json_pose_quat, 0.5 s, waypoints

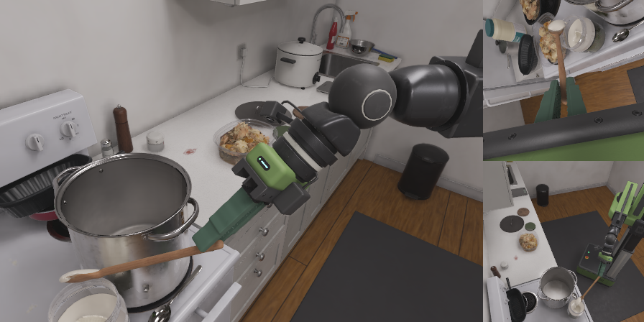R 43 805 1273, -9 69 -72, 52 -58 -63, 11. Camera -253 837 1602, 80 -19 -57, -18 -98 6
{"arm": {"position": [0.043, 0.805, 1.273], "rotation": [0.370, -0.887, -0.268, -0.060], "gripper": 0.011}}

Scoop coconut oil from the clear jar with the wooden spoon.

{"arm": {"position": [0.092, 0.760, 1.291], "rotation": [0.376, -0.814, -0.404, -0.179], "gripper": 0.000}}
